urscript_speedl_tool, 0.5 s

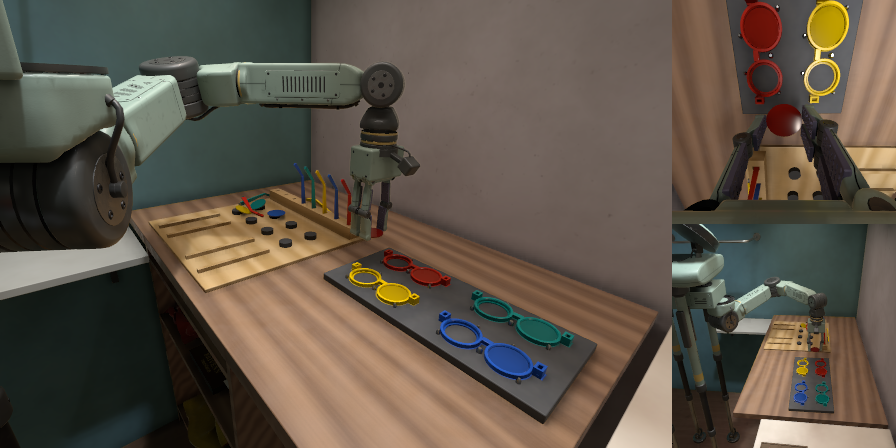R 75 247 615, -1 100 0, -77 -1 -64, 45. Base. Camera 1135, 1 37 93, 100 -3 0

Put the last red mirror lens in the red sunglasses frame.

speedl(in_tool([0.082, -0.050, 0.050, 0.00, -0.01, -0.02]), a=5)
rq_move(169)
set_base([0.000, 0.000, 0.000])
